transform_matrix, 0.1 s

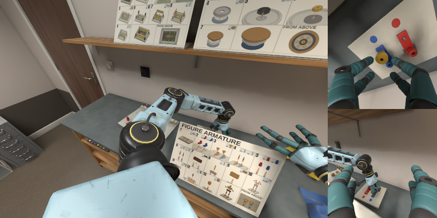R 566 206 337, 26 96 -8, 97 -26 0, 112, tips 19 -66 131, 19 66 131, -19 66 131, -19 -66 131. L 566 421 80, 19 4 -98, -29 96 -2, 34, tips 18 25 131, 19 -25 131, -19 -24 131, -19 24 131. Base. Head 72 38. Camera 81 85 655, 23 75 -62, 95 -30 0
right matrix: 0.022 0.966 0.258 0.566 0.074 -0.259 0.963 0.206 0.997 -0.002 -0.077 0.337; gripper: 0.112; thumb: 0.019 -0.066 0.131; index: 0.019 0.066 0.131; middle: -0.019 0.066 0.131; ring: -0.019 -0.066 0.131
left matrix: -0.937 -0.293 0.192 0.566 -0.291 0.956 0.038 0.421 -0.195 -0.020 -0.981 0.080; gripper: 0.034; thumb: 0.018 0.025 0.131; index: 0.019 -0.025 0.131; middle: -0.019 -0.024 0.131; ring: -0.019 0.024 0.131
base: 0.000 0.000 0.000
head: 1.264 0.668

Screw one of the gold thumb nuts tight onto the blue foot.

right matrix: 0.022 0.966 0.258 0.566 0.075 -0.259 0.963 0.206 0.997 -0.002 -0.078 0.337
left matrix: -0.638 -0.755 0.150 0.560 -0.743 0.655 0.133 0.428 -0.199 -0.027 -0.980 0.074
